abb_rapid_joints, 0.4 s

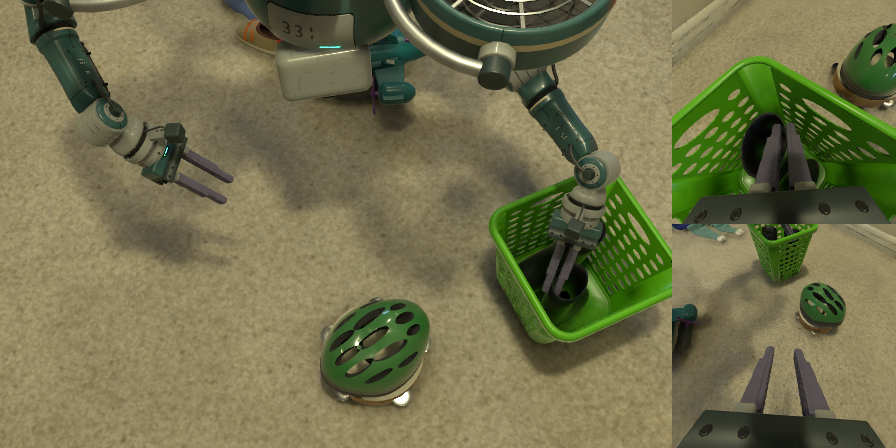R joints 72 68 -98 108 -64 49 -68, 286 -142 339, -4 64 -76, 100 0 -5, 28. L joints -11 22 42 75 -120 58 -68, 289 448 191, 65 -6 -76, -15 -99 -5, 7. Torso joints 16. Camera 726 217 1344, -38 -14 -92, -23 97 -5
T_ROB_R: MoveAbsJ [72.0,67.6,-97.7,107.8,-63.8,48.7,-67.9], vmax, fine, tool0;
T_ROB_R: g_MoveTo 28.4;
T_ROB_L: MoveAbsJ [-11.4,21.9,41.7,74.6,-120.0,58.4,-67.5], vmax, fine, tool0;
T_ROB_L: g_MoveTo 7.5;
Set_torso [16.5];

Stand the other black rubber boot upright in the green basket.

T_ROB_R: MoveAbsJ [72.0,67.5,-97.6,107.6,-63.7,48.8,-68.0], vmax, fine, tool0;
T_ROB_L: MoveAbsJ [-11.0,21.9,41.4,73.0,-119.8,57.5,-68.5], vmax, fine, tool0;
T_ROB_L: g_MoveTo 28.2;
